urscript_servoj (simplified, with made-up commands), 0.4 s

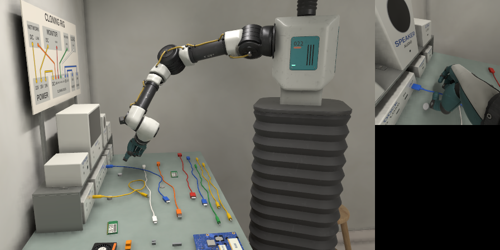R joints -48 80 79 -137 69 2, 96 -692 60, 18 -48 -86, -92 -38 2, 15, tips 17 26 106, 17 68 107, 7 44 74, -10 40 66, -21 39 59. Torso joints 446. Base. Camera 1161 -30 470, -92 -33 -21, -33 94 0
servoj([-0.8309, 1.3971, 1.3873, -2.3922, 1.2097, 0.0308])
rq_move(216)
set_thumb([0.017, 0.026, 0.106])
set_index([0.017, 0.068, 0.107])
set_middle([0.007, 0.044, 0.074])
set_ring([-0.010, 0.040, 0.066])
set_little([-0.021, 0.039, 0.059])
set_torso([0.446])
set_base([0.000, 0.000, 0.0000])

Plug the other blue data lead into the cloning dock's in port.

servoj([-0.8274, 1.3954, 1.3843, -2.3904, 1.2101, 0.0245])
rq_move(215)
set_thumb([0.017, 0.026, 0.107])
set_index([0.017, 0.069, 0.107])
set_base([0.000, 0.000, -0.0097])
